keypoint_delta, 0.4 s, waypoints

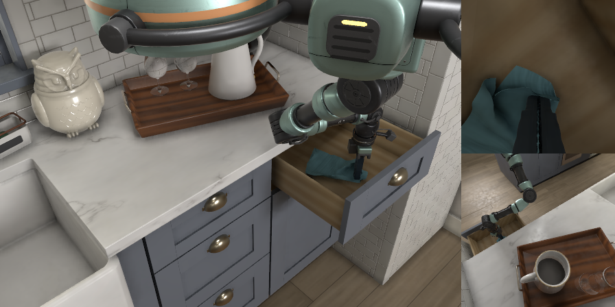R 367 956 1054, 0 100 0, -5 0 -100, 2. Camera 1695, -3 63 78, 100 4 0

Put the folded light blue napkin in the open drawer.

R502501481505500503495500496
